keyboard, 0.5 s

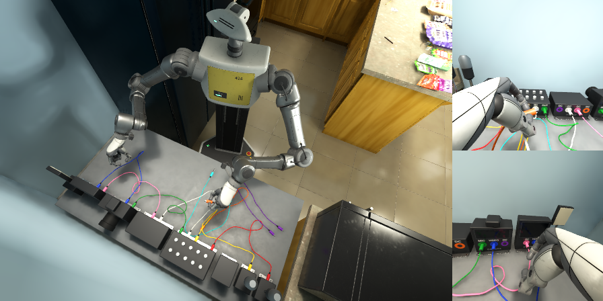R -498 1064 487, 21 93 -31, -83 0 -55, 11, tips 17 32 122, 18 70 124, 7 47 80, -11 43 72. L -37 1020 273, -62 78 -3, 13 14 98, 0, tips 18 -41 122, 19 -62 123, 7 -48 67, -11 -47 60. Base. Camera 1229, 3 88 47, 100 -4 0

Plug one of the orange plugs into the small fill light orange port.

L> d27 r153 s8 k11 e8 j13 thumb 0 -2 -2 index 1 0 -1
